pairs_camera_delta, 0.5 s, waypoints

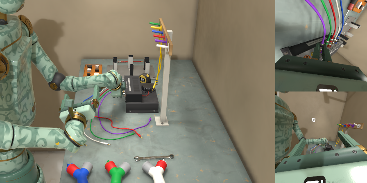R -200 8 1313, 3 -68 74, 93 -26 -27, 110. L -89 -1 1936, 17 27 95, -2 -96 28, 10. Base. Camera 1759, 3 -88 -46

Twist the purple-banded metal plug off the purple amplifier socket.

R: position x=+0 y=+0 z=-1 | L: position x=-4 y=-1 z=+2 rotation rx=-17.6 ry=+0.3 rz=-1.3 grip=-10 | base forward=+0 left=+0 turn_left=+0.1
